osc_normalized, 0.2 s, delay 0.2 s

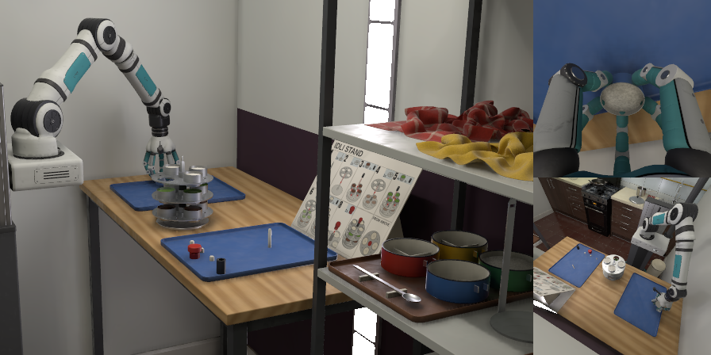R 555 322 45, 4 3 -100, -28 96 1, 52, tips 0 -33 146, 32 -10 146, 20 28 146, -20 28 146, -32 -10 146. Base. Camera -348 -2233 707, 45 86 -24, 89 -46 2

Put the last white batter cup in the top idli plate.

[-0.142, -0.218, 0.160, -0.008, 0.002, -0.046, 0.54, 0.000, -0.003, 0.006, 0.000, 0.000, 0.000, 0.000, 0.000, 0.000, 0.000, 0.000, 0.000, 0.000, 0.000, 0.000, 0.000, 0.000, 0.000]
